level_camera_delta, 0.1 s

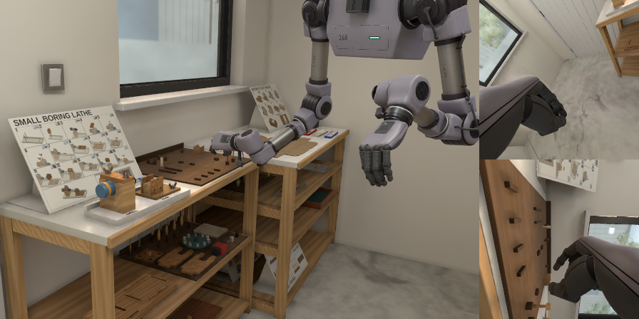R -61 406 1683, -6 53 85, -96 -27 10, 12, tips 15 28 124, 22 66 126, 5 44 74, -11 40 66, -27 38 60. L 327 280 956, 12 99 -12, 85 -4 52, 0, tips 14 -41 123, 21 -51 125, 5 -50 125, -11 -51 122, -29 -52 109. Base. Camera 493, 1 25 97, 100 -4 0

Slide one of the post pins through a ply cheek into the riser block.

R522500544520495496501t500500500i501500499m500500500r500500500l500500500 L500500500500500500501t501498499i500503499m500501500r500500500 B500500500
